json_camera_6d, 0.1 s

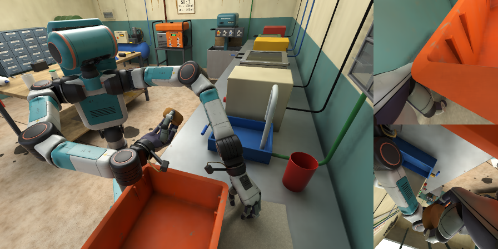R -40 -20 587, 45 -87 22, 13 31 94, 61, tips 14 10 123, 21 85 123, 4 85 123, -13 81 119, -28 82 106. L 179 289 594, -1 84 54, -54 -46 70, 41, tips 15 -17 122, 21 -69 123, 4 -77 123, -12 -74 120, -28 -80 106. Camera 596, -4 -83 -56
{"right": {"position": [-0.040, -0.020, 0.587], "rotation": [0.886, 0.390, -0.250, 0.129, 0.310, 0.942], "gripper": 0.061, "thumb": [0.014, 0.010, 0.123], "index": [0.021, 0.085, 0.123], "middle": [0.004, 0.085, 0.123], "ring": [-0.013, 0.081, 0.119], "little": [-0.028, 0.082, 0.106]}, "left": {"position": [0.179, 0.289, 0.594], "rotation": [-0.841, 0.282, -0.462, -0.541, -0.459, 0.704], "gripper": 0.041, "thumb": [0.015, -0.017, 0.122], "index": [0.021, -0.069, 0.123], "middle": [0.004, -0.077, 0.123], "ring": [-0.012, -0.074, 0.120], "little": [-0.028, -0.080, 0.106]}}

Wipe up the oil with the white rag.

{"right": {"position": [-0.040, -0.020, 0.587], "rotation": [0.887, 0.390, -0.249, 0.128, 0.310, 0.942], "gripper": 0.046, "thumb": [0.014, 0.034, 0.118], "index": [0.020, 0.073, 0.124], "middle": [0.004, 0.077, 0.122], "ring": [-0.012, 0.079, 0.119], "little": [-0.028, 0.082, 0.106]}, "left": {"position": [0.179, 0.290, 0.596], "rotation": [-0.839, 0.282, -0.465, -0.544, -0.466, 0.698], "gripper": 0.034, "thumb": [0.015, -0.020, 0.122], "index": [0.021, -0.064, 0.123], "middle": [0.004, -0.073, 0.123], "ring": [-0.012, -0.068, 0.120], "little": [-0.028, -0.073, 0.107]}}
